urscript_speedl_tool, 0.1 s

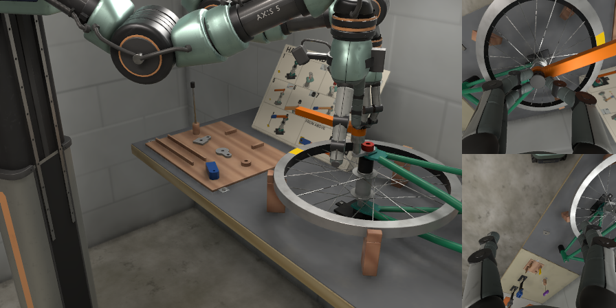R 163 302 678, 0 100 0, 32 0 95, 126, tips 0 -75 146, 12 74 147, -12 74 147. L 270 405 991, 0 100 0, -27 0 96, 18, tips 0 18 144, 12 -17 146, -12 -17 146. Base. Camera 1461, -1 44 90, 100 2 0

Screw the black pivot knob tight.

speedl(in_tool([0.000, 0.000, 0.000, 0.00, 0.00, 0.00]), a=5) # right
rq_move(0) # right
set_thumb([0.000, 0.000, 0.000]) # right
set_index([0.000, 0.000, 0.000]) # right
set_middle([0.000, 0.000, 0.000]) # right
speedl(in_tool([-0.001, -0.001, -0.004, 0.00, 0.00, 0.25]), a=5) # left
rq_move(249) # left
set_thumb([0.000, 0.000, 0.000]) # left
set_index([0.000, 0.000, 0.000]) # left
set_middle([0.000, 0.000, 0.000]) # left
set_base([0.000, 0.000, 0.00])
